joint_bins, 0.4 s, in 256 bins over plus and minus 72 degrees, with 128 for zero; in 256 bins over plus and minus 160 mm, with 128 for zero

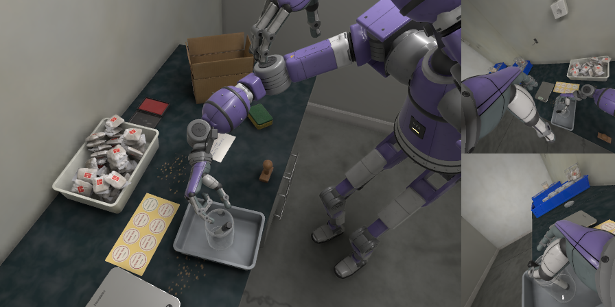R joints 90 29 -66 53 137 -49 -10, 638 -38 156, -30 85 -42, 94 34 1, 27, tips 15 18 124, 15 76 125, 7 44 68, -10 41 61. L joints 160 1 -73 62 -94 107 -119, 479 -73 587, 0 0 -100, -100 0 0, 96, tips 15 12 123, 21 -106 124, 4 -106 125, -13 -107 122. Torso joints 403. Camera 767 318 901, -26 -55 -80, -90 43 -1

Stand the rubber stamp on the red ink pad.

128 155 118 173 114 149 133 81 128 128 128 128 128 128 128 128 130 128 128 130 128 128 128 128 128 128 128 255 128 128 128 128 128 128 128 128 128 128 128 128 127
